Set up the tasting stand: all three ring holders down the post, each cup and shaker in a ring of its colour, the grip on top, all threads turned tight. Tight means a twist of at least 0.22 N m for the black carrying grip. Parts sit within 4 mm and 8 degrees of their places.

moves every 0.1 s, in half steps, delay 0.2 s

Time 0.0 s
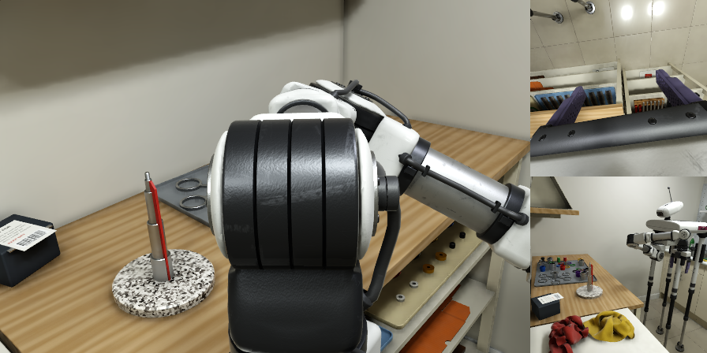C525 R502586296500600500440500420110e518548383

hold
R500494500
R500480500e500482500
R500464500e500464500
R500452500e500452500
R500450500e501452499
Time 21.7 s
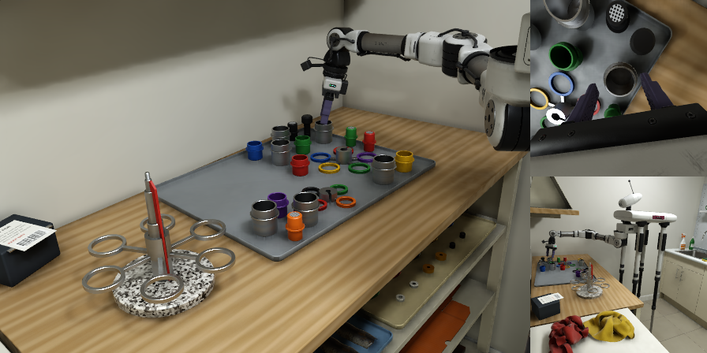C525 R539620602479598502511500599066e610562532

R500510500
hold
hold
hold
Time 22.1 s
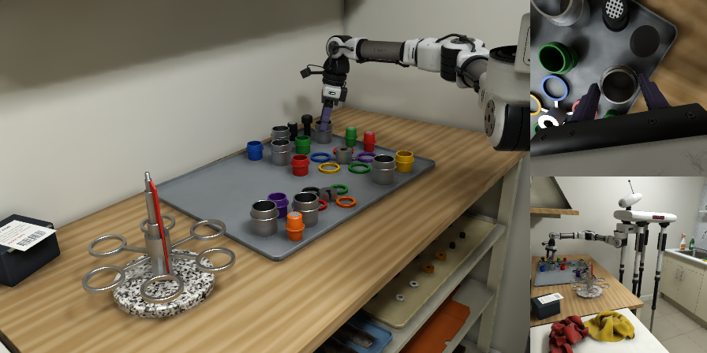C525 R539624602479598502511500599061e610564532

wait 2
R498472499
R497442495
R486420482
R476420466
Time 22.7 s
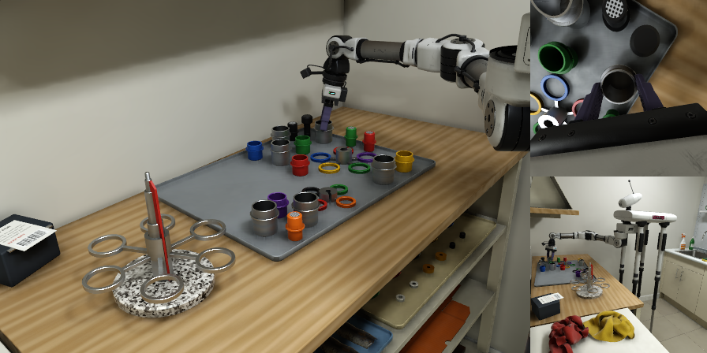C525 R539624602479598502511500599051e610563532

R461432446
R449450429
R437470415
R432484408e497470495
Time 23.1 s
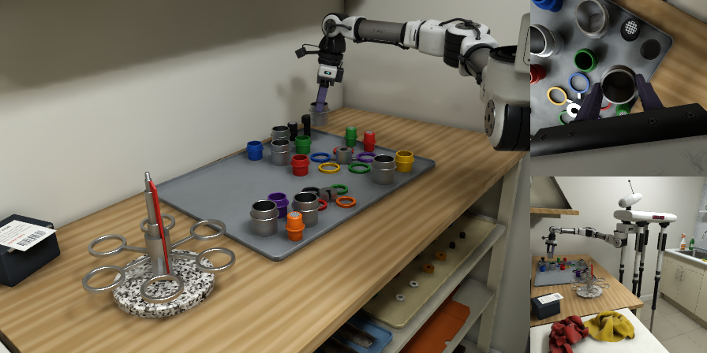C525 R534607595479598503512500599051e611555531

R430492404e487474497
R430494404
R430496404
R432496406
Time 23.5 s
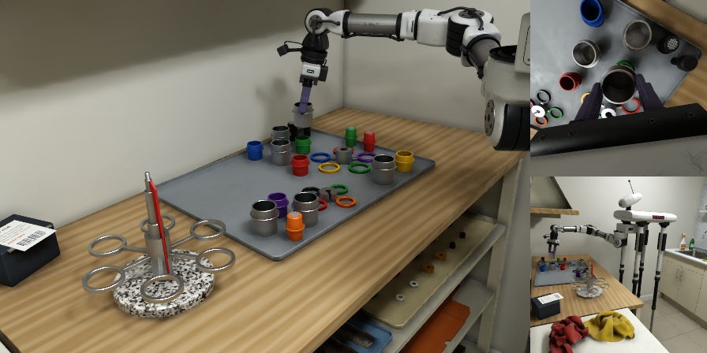C525 R520603577479598503512500599051e611548530

R430496404
R429496406
R430496404501500498500
R430496404
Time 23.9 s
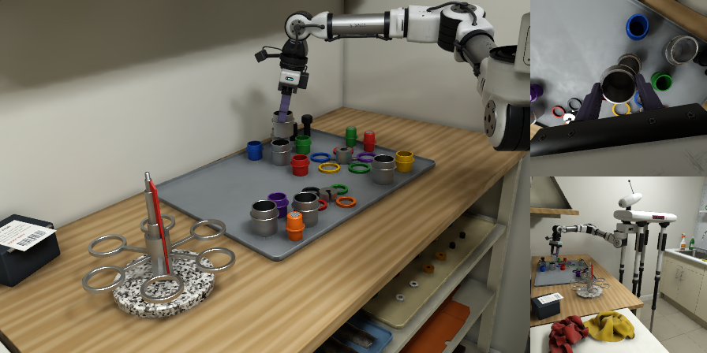C525 R508602559479598502512500599051e605545529

R430496404
R430496404
R430496404
R430496404
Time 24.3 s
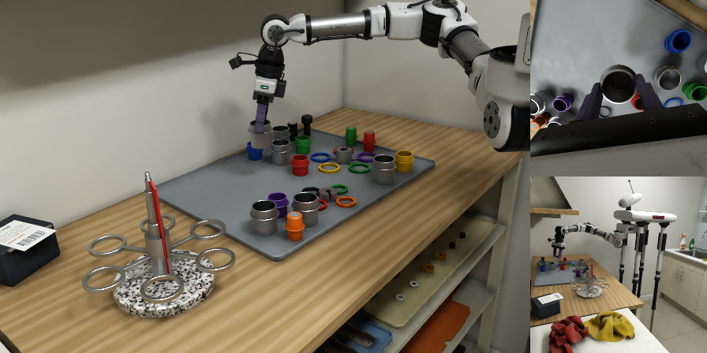C525 R491601536479598503512499599051e594542528

R430496404
R430496404
R432496406
R432496406
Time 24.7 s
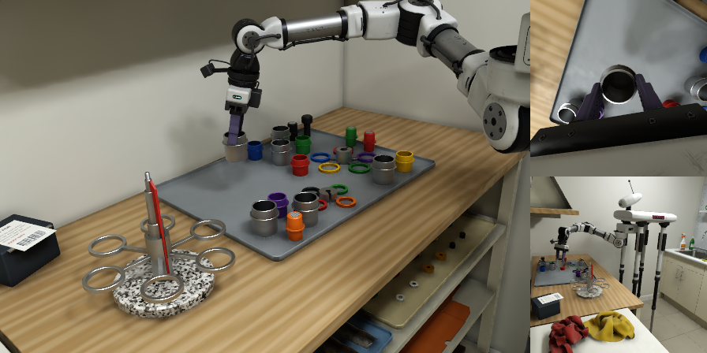C525 R477601516479598503512500599051e579540524

R430496404
R430496404
R430496404
R430496404499500502500
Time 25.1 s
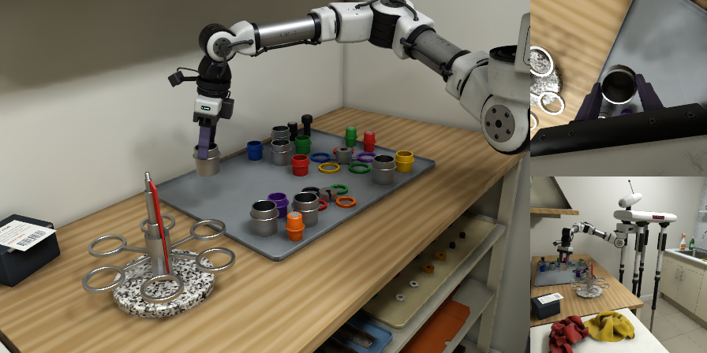C525 R462600496480598503512500599051e562539516

R430496404
R430496404
R431496403
R434496402500498500500
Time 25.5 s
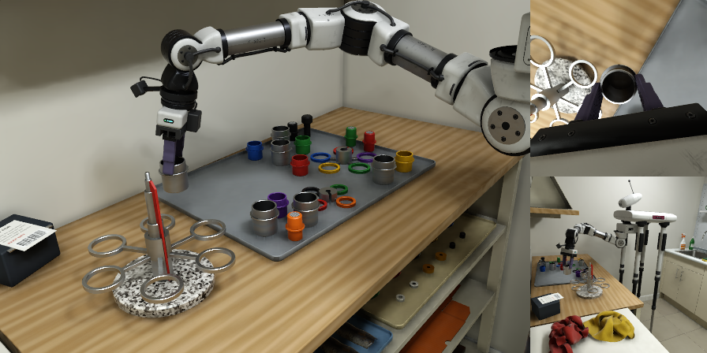C525 R448599476479598502512500599051e545540505

R438496401
R446496397
R459496391
R470496390
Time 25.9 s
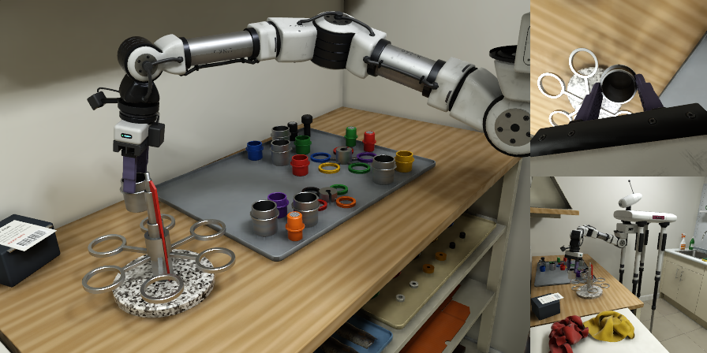C525 R434598456480598502511500599051e530542488

R486496398
R499498408
R505500422
R507504437
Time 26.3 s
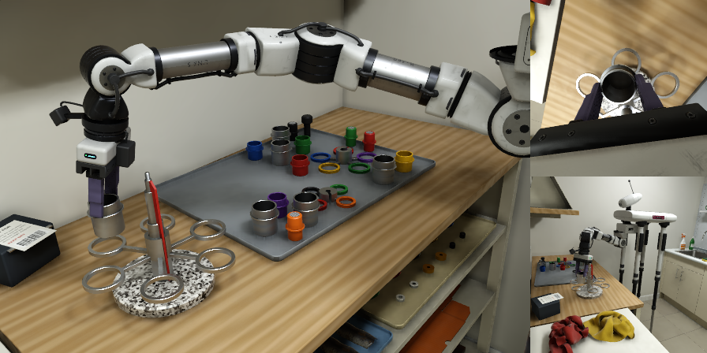C525 R427598433479598503511500599051e521544470

R506510454
R504514462
R503516474
R501518483
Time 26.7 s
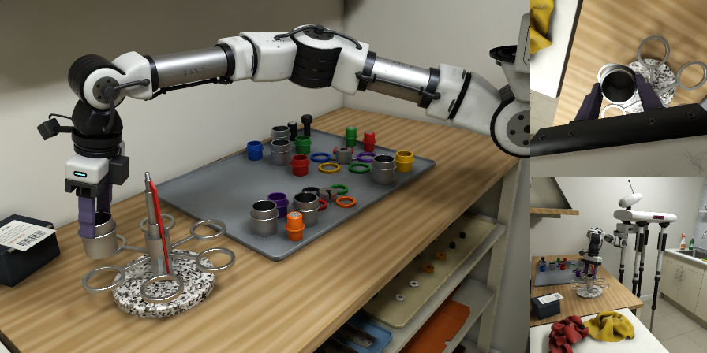C525 R429599419479598502511500599051e519544463

R501518493
R501514496
R501508498
hold
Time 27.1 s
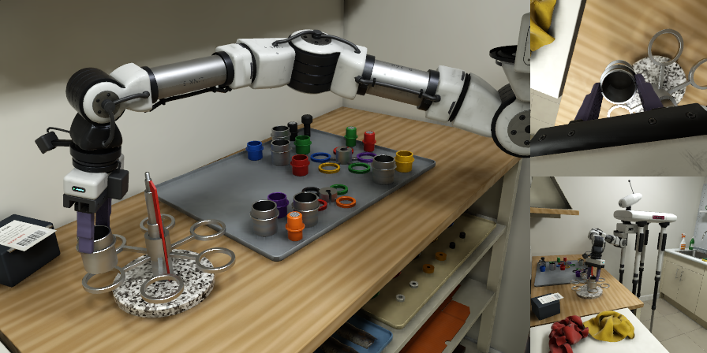C525 R429602415479598502511500599051e518546461

hold
hold
R500506500
R500514497
R500520497
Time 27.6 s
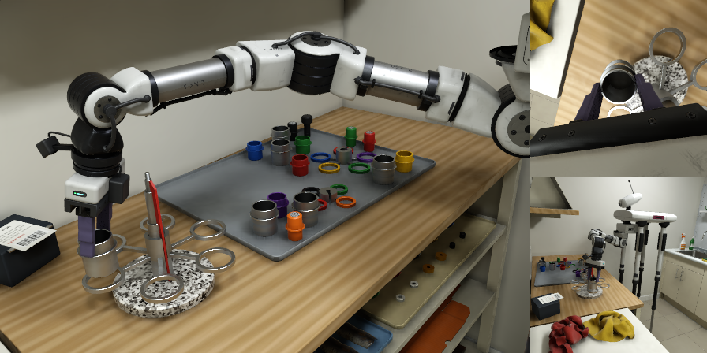C525 R429603415479598502511500599051e518546462

R500518497
R500520500
R500520500
R500514500
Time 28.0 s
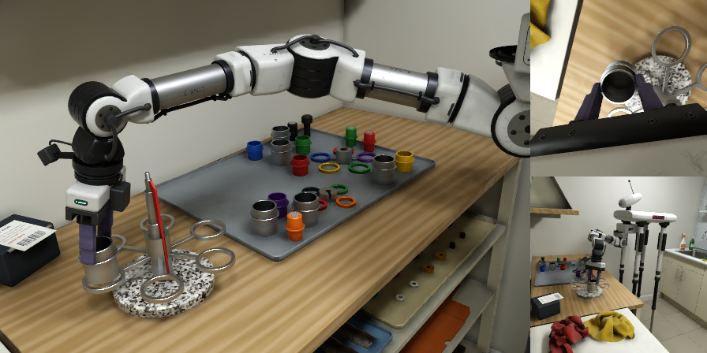C525 R429607415479598502511500599051e518548462

hold
hold
hold
R499514502
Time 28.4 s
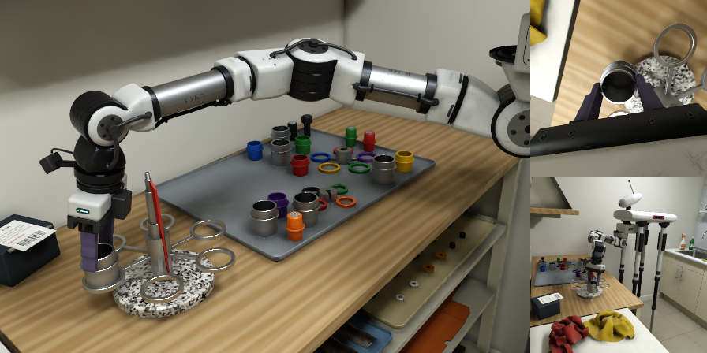C525 R429610414479598502511500599051e518549462

R499528502
R500534500
R500528500500500500513
R500518500
R500508500
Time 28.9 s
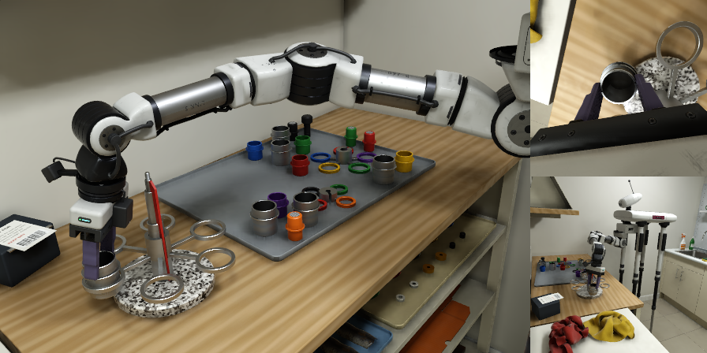C525 R429614415479598502511500599051e517551462

hold
hold
hold
hold
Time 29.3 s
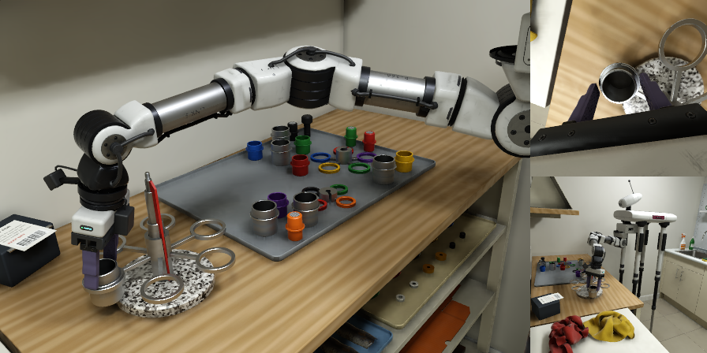C525 R429617415479598502511500599064e517552462

R502474501
R501446506
R497432520
R494440543
R489460573499500502500
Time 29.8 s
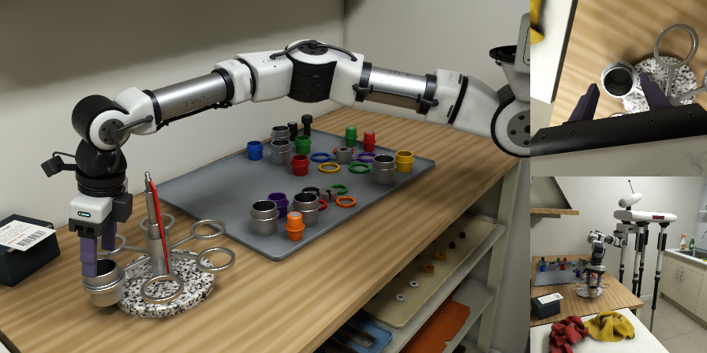C525 R429610415479598502511500599064e518550463

R486480596500500503500
R493496609500500503500
R503504612500500503500
R521508613500500503500
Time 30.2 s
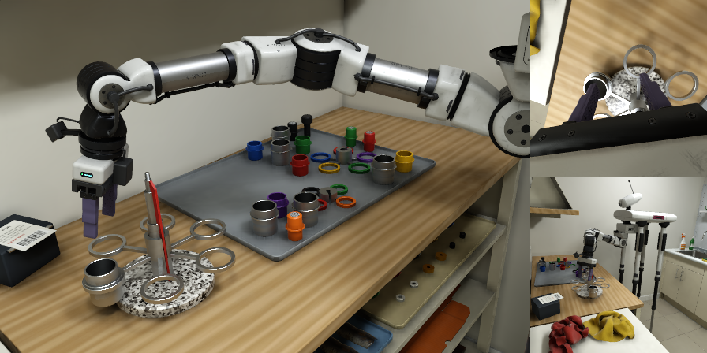C525 R427602432477597502511500599064e520546469

R533508610502500504500
R543508607
R549508602500500503500
R552508602500500503500
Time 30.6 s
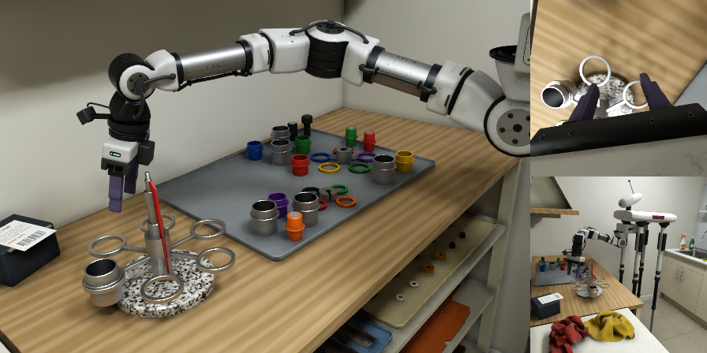C525 R431604455475597503511500599064e528545486

R553508600500500503503
R555508602500500503500
R556508600500500503500
R556508600500502503500
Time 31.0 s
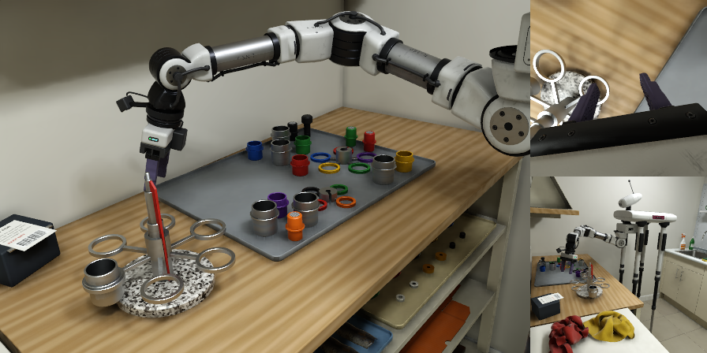C525 R442606476473596503511500599064e542544503

R553508600500500503500
R555510602500500503500
R555510602
R555508602500500503500
